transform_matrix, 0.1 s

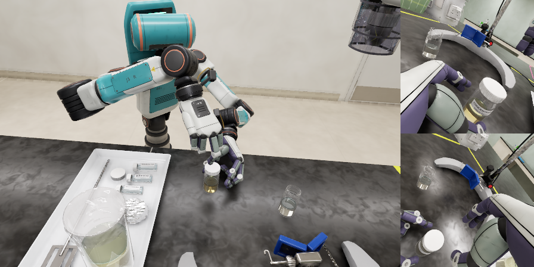R 657 -254 161, 0 1 -100, 99 -16 0, 51, tips 15 15 122, 24 81 123, 6 80 123, -8 32 78, -18 32 70. L 658 -202 40, 13 -90 -42, -99 -15 1, 65, tips 15 -7 122, 24 -87 123, 7 -88 123, -9 -32 79, -18 -32 70. Camera 996 -593 557, -59 55 -58, 66 75 4
right matrix: 0.158 0.987 0.000 0.657 0.987 -0.158 0.006 -0.254 0.006 -0.001 -1.000 0.161; gripper: 0.051; thumb: 0.015 0.015 0.122; index: 0.024 0.081 0.123; middle: 0.006 0.080 0.123; ring: -0.008 0.032 0.078; little: -0.018 0.032 0.070
left matrix: 0.067 -0.989 0.133 0.658 -0.413 -0.149 -0.898 -0.202 0.908 0.005 -0.418 0.040; gripper: 0.065; thumb: 0.015 -0.007 0.122; index: 0.024 -0.087 0.123; middle: 0.007 -0.088 0.123; ring: -0.009 -0.032 0.079; little: -0.018 -0.032 0.070

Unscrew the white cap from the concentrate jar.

right matrix: 0.157 0.988 -0.001 0.656 0.988 -0.157 0.006 -0.242 0.005 -0.001 -1.000 0.148; little: -0.017 0.032 0.070
left matrix: 0.066 -0.989 0.135 0.662 -0.412 -0.150 -0.899 -0.231 0.909 0.004 -0.418 0.037; gripper: 0.061; thumb: 0.015 -0.009 0.122; index: 0.024 -0.086 0.123; middle: 0.007 -0.083 0.123; ring: -0.009 -0.031 0.077; little: -0.018 -0.032 0.071
